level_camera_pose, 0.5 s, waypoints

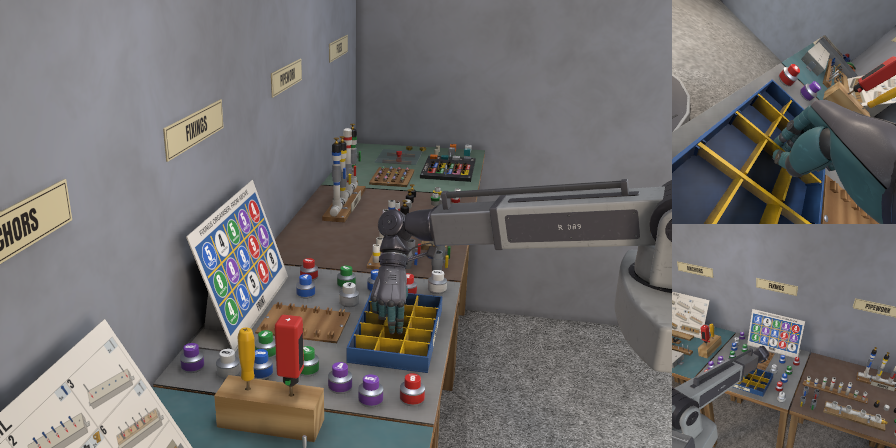R 129 803 1410, 0 100 -1, -17 -1 -99, 0, tips 15 40 122, 24 55 121, 7 53 123, -8 28 64, -17 31 57. Base. Camera 1639, 0 36 93, 100 1 0
R532701603500600499483499401000t500500500i500500500m500500500r500500500l500500500 B500500500

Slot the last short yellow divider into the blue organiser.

R532701603499600499482499402015t500492500i500509502m500510500r500500504l500500504
